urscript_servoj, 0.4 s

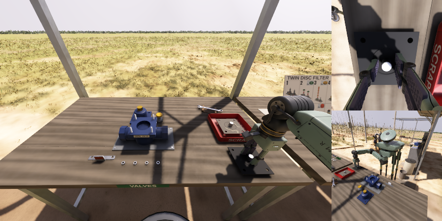R joints 108 103 -77 108 -74 98 -87, 508 -361 41, 0 0 -100, 100 0 0, 33. Torso joints 559. Base. Camera 244 -1 465, 81 -1 -58, -1 -100 0
servoj([1.8822, 1.7941, -1.3411, 1.8810, -1.2881, 1.7140, -1.5215])
rq_move(184)
set_torso([0.559])
set_base([0.000, 0.000, 0.0000])

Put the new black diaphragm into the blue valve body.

rq_move(255)
set_base([0.000, 0.000, 0.0004])
